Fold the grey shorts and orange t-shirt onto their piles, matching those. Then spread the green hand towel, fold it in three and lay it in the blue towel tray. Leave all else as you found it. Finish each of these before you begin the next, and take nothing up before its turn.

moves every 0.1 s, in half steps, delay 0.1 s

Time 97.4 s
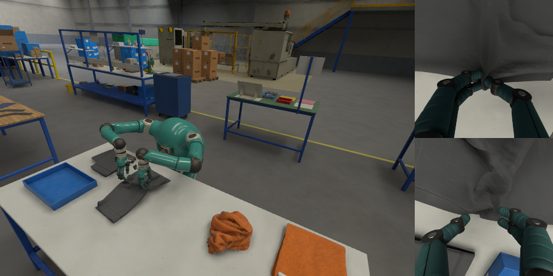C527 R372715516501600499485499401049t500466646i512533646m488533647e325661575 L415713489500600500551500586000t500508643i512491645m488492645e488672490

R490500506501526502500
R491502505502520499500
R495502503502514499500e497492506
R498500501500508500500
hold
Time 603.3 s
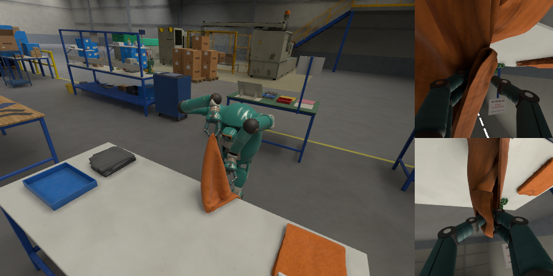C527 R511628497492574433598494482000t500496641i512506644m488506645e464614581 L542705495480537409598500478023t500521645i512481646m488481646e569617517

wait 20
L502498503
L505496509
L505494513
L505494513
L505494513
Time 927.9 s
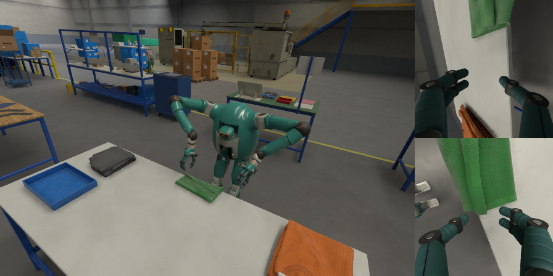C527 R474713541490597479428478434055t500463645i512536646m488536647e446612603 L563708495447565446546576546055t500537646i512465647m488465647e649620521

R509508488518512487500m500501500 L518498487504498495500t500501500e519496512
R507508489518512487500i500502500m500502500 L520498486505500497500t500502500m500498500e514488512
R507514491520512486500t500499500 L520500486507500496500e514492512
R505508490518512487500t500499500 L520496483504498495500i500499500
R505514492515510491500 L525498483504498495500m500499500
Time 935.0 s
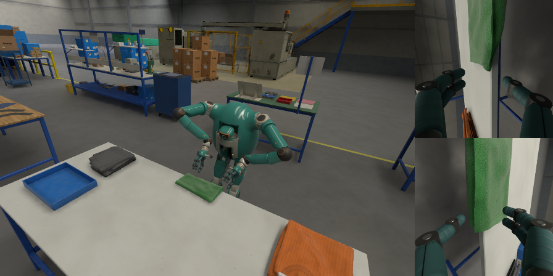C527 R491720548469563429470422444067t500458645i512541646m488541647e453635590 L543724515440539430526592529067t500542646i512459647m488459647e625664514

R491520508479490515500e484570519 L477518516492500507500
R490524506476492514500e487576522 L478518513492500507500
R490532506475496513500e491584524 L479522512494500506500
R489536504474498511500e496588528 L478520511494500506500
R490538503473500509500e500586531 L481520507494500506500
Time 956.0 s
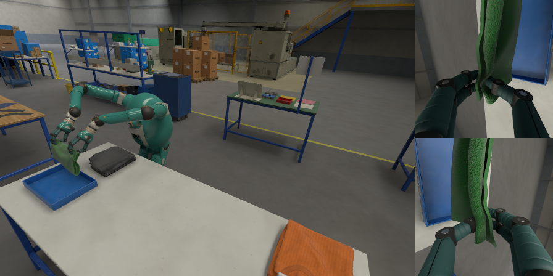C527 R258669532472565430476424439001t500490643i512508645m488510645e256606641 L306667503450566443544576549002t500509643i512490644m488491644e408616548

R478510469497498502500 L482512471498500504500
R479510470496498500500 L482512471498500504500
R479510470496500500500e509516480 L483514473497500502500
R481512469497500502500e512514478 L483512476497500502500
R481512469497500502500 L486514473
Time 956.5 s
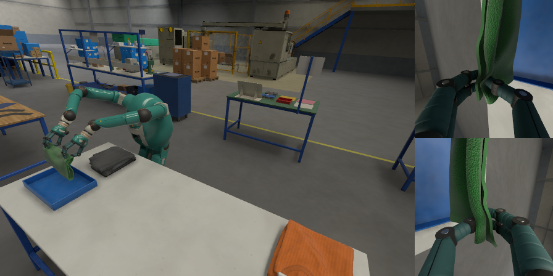C527 R253672524472563427477422442001t500491643i512508645m488510645e258611636 L301670496449563442542578547002t500509643i512490644m488491644e402621547

R482516471497500502500 L485518472497500502500
R482512471 L483516473
R480516472497500502500 L484516474498500504500e476514503
R481518469496500500500 L484518474498500504500
R482520471496500500500 L486520473497500502500
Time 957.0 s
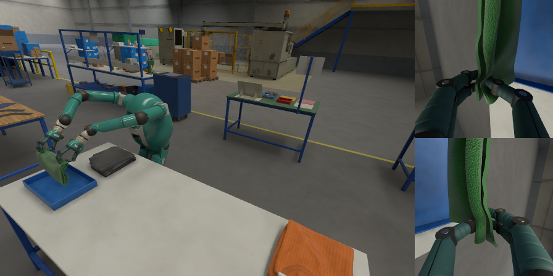C527 R248676515471560426478420444001t500491643i512508645m488510645e261618630 L296675488447560440540580545002t500509643i512490644m488491644e396625548

R482524471497500502500m500480490 L484526474497500502500
R482522471497500502500 L484524474
R483524473497500502500 L487526475497500502500
R485528476495500503500 L486526478495500503500
R487528480 L488528481
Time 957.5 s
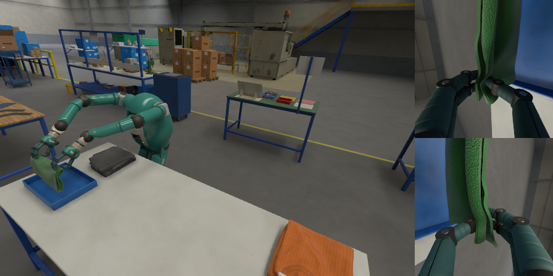C527 R243683508470557424480418446001t500491643i512508645m488510645e265628624 L292682481446557438538582543002t500509643i512490644m488491644e390633549

R490528483496500500500 L491528485498500504500
R490530487 L494530487
R493534488 L495534489
R494532490 L495532491
R496532493 L497532495
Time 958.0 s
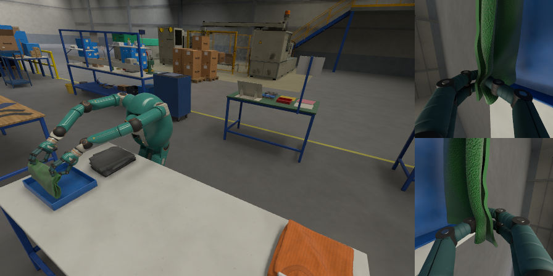C527 R241692504470556423480417448001t500491643i512508645m488510645e269637620 L290690478445556438537583542002t500509643i512490645m488491644e385640551

R497524495 L498526497
R499518498 L501518497
R500512500 L502512499
R501512502502500499500 L502510503501500497500
R501512506504500500500 L501512506502500496500
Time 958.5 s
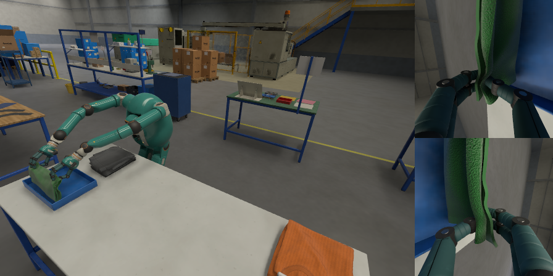C527 R241697504471556423479417447001t500491643i512508645m488510645e271642619 L290695478445556438537583542002t500509643i512490645m488491644e384643551

R502514508504500500500 L502516508505500497500
R502516508506500499500 L505520509505500497500e496498500
R505518509505502497500 L507520507504500495500e497496499
R508518509505500497500 L505518509504500495500
R507520512508500498500 L506520510506500494500
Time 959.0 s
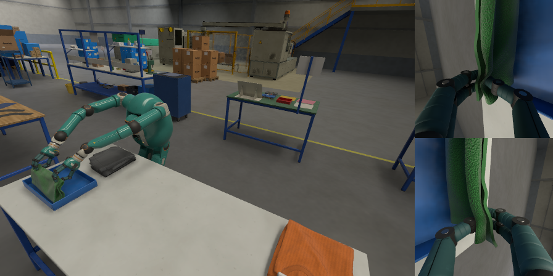C527 R242702506471561426478421443001t500491643i512508645m488510645e270643620 L291701480448561440540580545002t500509643i512490644m488491644e383644552

R507516512508500498500e500492500 L507518512507500496500
R508514514508500498500 L508516514506500494500
R508516514508500498500 L508518514507500493500
R508518514510500496500 L508518514507500493500
R509518515509500495500 L508518514506500494500
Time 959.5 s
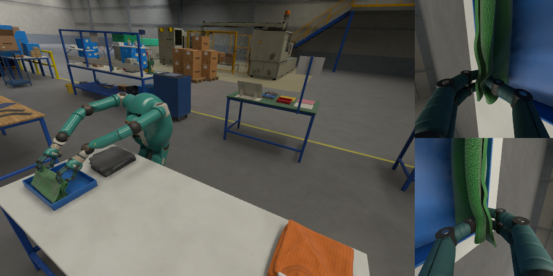C527 R244706510473567431476426438001t500490643i512508645m488510645e270642620 L293706484451567444545574550002t500509643i512490644m488491644e384644551

R509516515507500496500 L508516514507500496500
R510514517508500498500 L509516515509500495500
R510514517510500496500 L509516515507500493500
R509514515510500496500 L508516514506500494500
R507518515508500498500 L508518514506500494500
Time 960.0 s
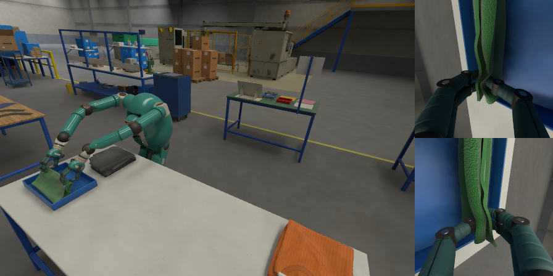C527 R247711514475573436473432432001t500490643i512508645m488510645e268641621 L296710488455573448548569555002t500509643i512490644m488491644e385645551

R508516514508500498500 L509518515506500494500
R509514515510500496500 L509516515507500493500
R509514515510500496500 L508516514507500493500
R509516515508500498500 L508516514506500494500
R509516515508500498500 L509516515506500494500
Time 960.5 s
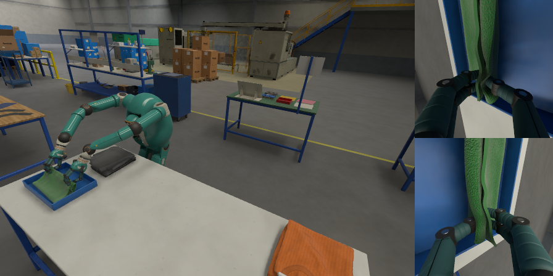C527 R250715518477578442472438427001t500490643i512508644m488510645e267642621 L298715492459578453552562558002t500509643i512491644m488491644e385645551

R508514514508500498500 L509514515509500495500
R508512514507500496500 L508512514509500495500
R507512512507500496500 L509512511506500494500
R505510509506500499500 L505510509
R504508507504500500500 L504508507503500498500
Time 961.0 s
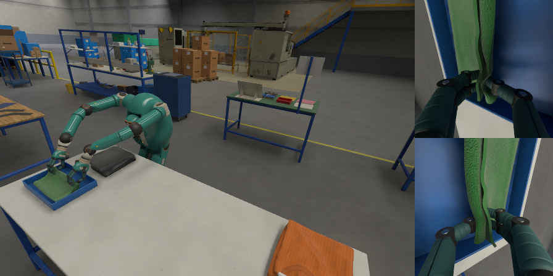C527 R252719522479582447470443423001t500490643i512508644m488509645e267642622 L300719495462582457554557562002t500510643i512491644m488491644e386646551

Lt500476486
R499500503502500499500
hold
R500500500 Li500519491
hold
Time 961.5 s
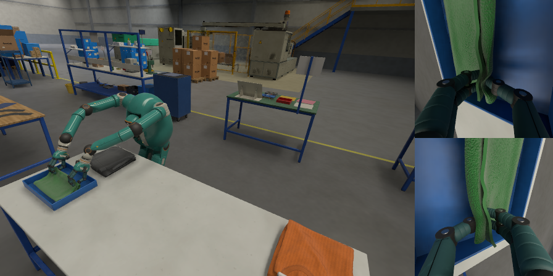C527 R252719522480583448470444423001t500490643i512508644m488509645e267642622 L301719496463583458555556562002t500510643i512491644m488491644e386646551

hold
R502504503 L502504503
R504508507 L504508507
R502512508 L505512509
R502512508 L504512507499500498500
R502510508 L504512507
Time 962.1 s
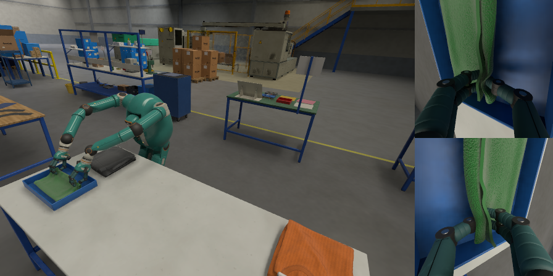C527 R253721524480583448470444423001t500490643i512508644m488509645e266643622 L302721497463583458555556562002t500510643i512491644m488491644e387647550

R504508507m500481491 L502510508
R502506503 L503506505
hold
hold
hold
R501498502t500524486i500482491 L499498498
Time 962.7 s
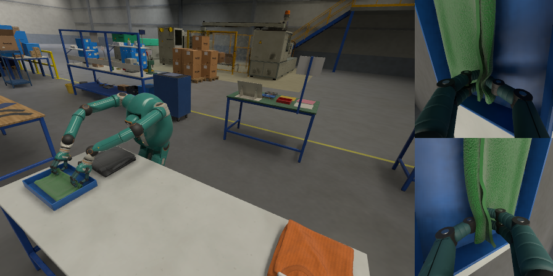C527 R253723525480583448470444423001t500490643i512508644m488509645e266643623 L302723498463583458555556562002t500510643i512491644m488491644e387647550

Rt500523487i500483492m500482492 Lt500478487i500517492m500516492
R500498500498500501500t500517491i500488495m500487495 Lt500483491i500513495m500513495
Rt500504498i500499499m500498499 Lt500485493i500512496m500511496
Rt500495502i500506502m500505502 L502498499t500489495i500508497m500507497
Rt500494502i500507502m500506502 Lt500499500i500501500m500500501
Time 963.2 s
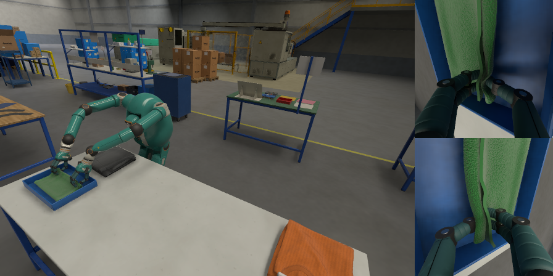C527 R253722525479583448470444423005t500488644i512511645m488511645e266642623 L302722498463583458555556562003t500510643i512490645m488491645e387647550

Rt500494502i500506502m500506502 Lt500505502i500495502m500495502
Rt500493501i500506501m500506501 Lt500509502i500492502m500492502
Rt500496500i500504500m500503500 Lt500509501i500492501m500492501
Rt500498500i500502500 Li500495500m500495500
Lt500501500i500498500m500498500
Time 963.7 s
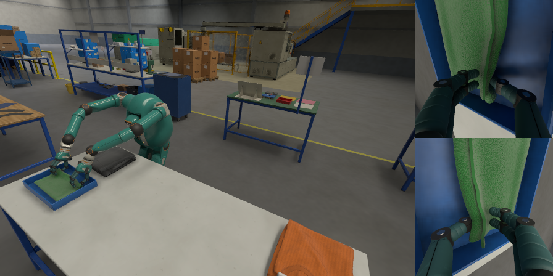C527 R253722525479583448470444423020t500480646i512518647m488518647e266642623 L302722498463583458555556562021t500520646i512482647m488482647e388647550

Rt500498500i500502500m500502500 Lt500501500i500498500m500498500
R500498500 Li500498500
Rm500502500
hold
Rt500498500i500503500m500503500 Lt500503500i500497500m500497500
Re502494499
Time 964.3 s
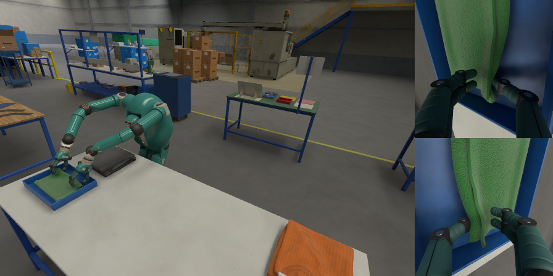C527 R253722525479583448470444423025t500478646i512520647m488520647e265642623 L302722498463583458555556562025t500522646i512480647m488480647e387647550

L500498500e497492499
L500498500
Rt500497500i500503500m500503500 Lt500503500i500497500m500497500
Lt500502500
hold
hold
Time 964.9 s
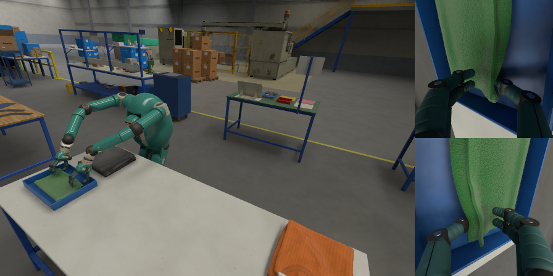C527 R253722525479583448470444423033t500474646i512525647m488524647e266641623 L302722498463583458555556562034t500526646i512475647m488475647e387646550

R501498502 L500498500
R501496506 L502496503
R504490510 L507490507
R508486516 L509484511
R508480521 L513478513
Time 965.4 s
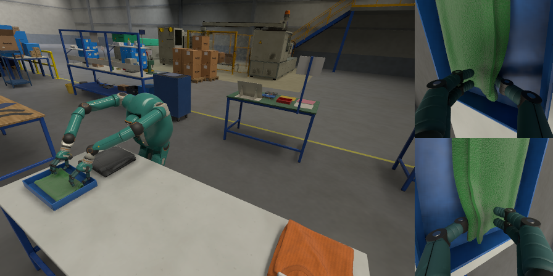C527 R254720527479582447470443423034t500474646i512525647m488525647e264638624 L303720499463583458555556562034t500526646i512475647m488475647e389644549

R509476523502498499500 L514476515
R506470522 L513470513502498499500
R506468522503500498500 L512468512
R506466522t500497500i500503500m500503500e490462513 L512466512502500499500t500503500i500498500m500498500
R506468522 L516468511
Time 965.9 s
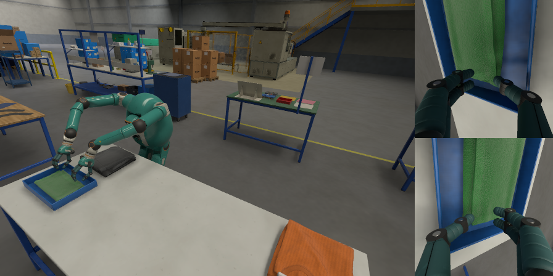C527 R256712533480584449470445422035t500474646i512525647m488525647e259629629 L307712503464584458555555563035t500526646i512475647m488475647e395638547

R504468521 L516468511t500503500i500497500m500497500
R500470523502500499500t500497500i500503500m500504500 L517470508502500499500t500503500i500496500m500496500
R498468523t500497500i500503500 L519468507t500503500e521470496
R498468523502500499500t500495500i500505500m500505500 L520466506t500505500i500495500m500495500
R499468524t500497500i500503500m500503500 L523468507t500503500i500497500m500497500
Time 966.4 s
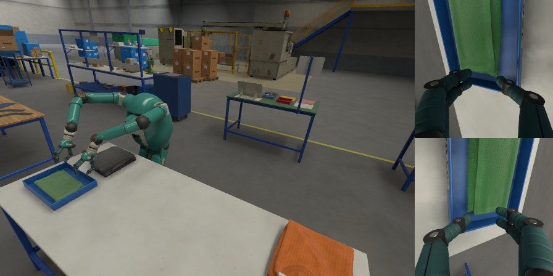C527 R256704539481584449470446422045t500469646i512530647m488530647e255621634 L312703505465584459555554563045t500531646i512470647m488470647e401630546

R497468525t500495500i500505500m500505500 L523470507502500499500t500505500i500495500m500495500
R494470525t500497500m500503500 L523468507t500503500
R495472526502500499500t500495500i500506500m500505500 L523470507t500506500i500495500m500494500
R495472526t500497500i500503500e491472524 L523472507t500503500m500497500
R496474528t500495500i500505500m500505500 L526472508502500499500t500505500i500495500m500495500
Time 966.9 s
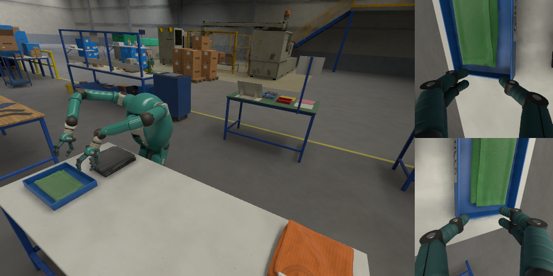C527 R255695546481584450469446421056t500463646i512536647m488536647e252614641 L319695507465584459555554564057t500538646i512464647m488464647e409625546

R498474527502500499500 L527474509
R496476528t500495500i500505500m500505500 L525476510t500505500i500495500m500495500
R496474528 L525476510502500499500
R497476530503500501500t500495500i500505500m500505500 L527474509t500505500i500495500m500495500
R498476532 L528474511
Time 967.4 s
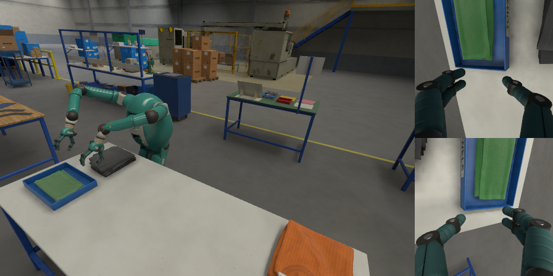C527 R254689554481585451469447421067t500457646i512542647m488542647e249609649 L326688510466585460556552564068t500543646i512458647m488458647e417620546

R497476530502500499500t500495500i500505500m500505500 L529476513502500499500t500504500i500496500m500495500
R496476531 L529478513t500504500i500496500e528478507
R497478533502500499500t500496500i500504500m500504500 L530478510t500504500i500496500m500496500
R497478533t500496500i500505500m500505500 L531478512501500497500t500504500i500496500m500496500
R497478533t500496500 L532478513t500504500i500496500m500496500
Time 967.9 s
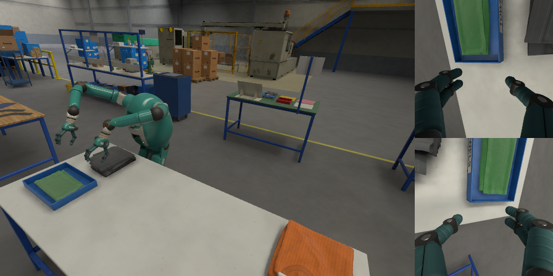C527 R254682563482586452469448420079t500451646i512548647m488547647e246605658 L334682513466586461556551565079t500549646i512453647m488453647e425615548

R497480533502500499500t500496499i500504499m500504499e497482530 L532480513502500499500t500504500i500496500m500496500
R497482533i500503499m500503499 L531482512i500496500m500496500
R497484530t500497500i500503500m500503500 L527484509t500503500i500496500
R498492523i500502500 L521490508502500499500
R498494515 L513490506
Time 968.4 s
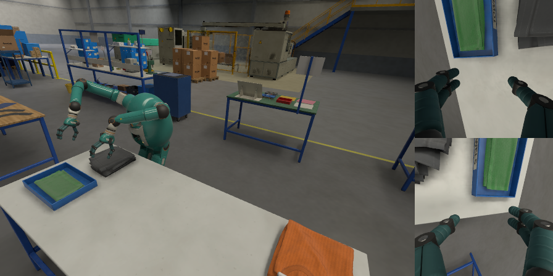C527 R253678571482586452469449420089t500446646i512553647m488553647e245602666 L342678517467586462556550565089t500553646i512447647m488448647e433613550

R500496507 L507494503
hold
hold
hold
B498500500
B491500500
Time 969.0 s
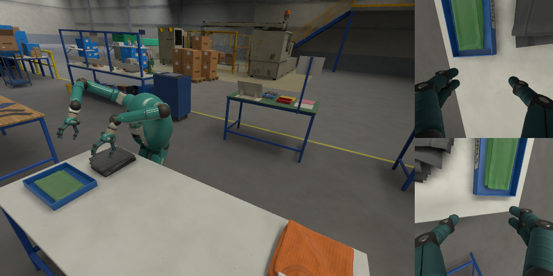C527 R253677572482586453469449420090t500446646i512553647m488553647e245601667 L343677517467587462557550566090t500554646i512447647m488448647e434612551

L501500502 B480500500
B470500500
B460500500
B452500500
B445500501
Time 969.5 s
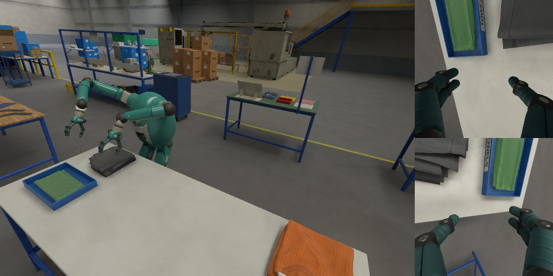C527 R262677587482586453469449420090t500446646i512553647m488553647e254601682 L352677532467587462557550566090t500554646i512447647m488448647e443612566

B440500501
B436500500
B433500500
B432500501
B433500501
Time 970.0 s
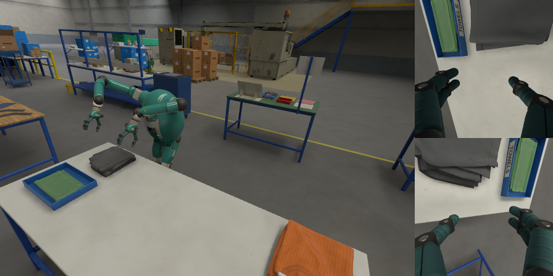C527 R281677617482586452469449420090t500446646i512553647m488553647e272601712 L370677562467587462556550566090t500554646i512447647m488448647e462612596

B436500500
B440500500
B446500500
B453500500
B461500500
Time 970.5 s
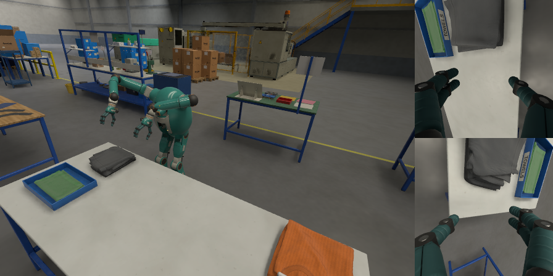C527 R297677644482586452469449420090t500446646i512553647m488553647e288601739 L387677589467586462556550566090t500554646i512447647m488448647e478612623

B470500501
B479500500
B489500500
hold
hold
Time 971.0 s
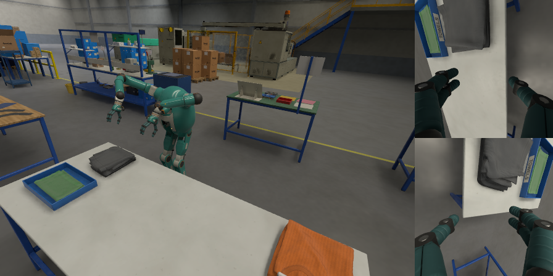C527 R302677652482586452469449420090t500446646i512553647m488553647e293601747 L392677598467586462556550566090t500554646i512447647m488448647e484612632

hold
hold
hold
hold
hold
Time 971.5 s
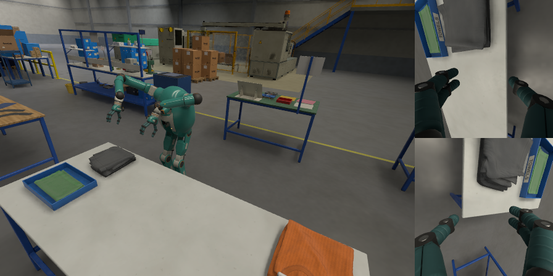C527 R302677652482586452469449420090t500446646i512553647m488553647e293601747 L392677597467586462556550566090t500554646i512447647m488448647e484612631

hold
hold
hold
hold
hold
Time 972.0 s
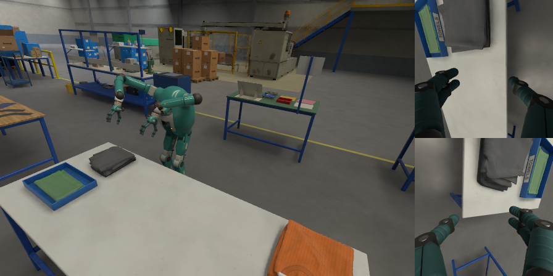C527 R302677652482586452469449420090t500446646i512553647m488553647e293601747 L392677597467586462556550566090t500554646i512447647m488448647e484612631

hold
hold
hold
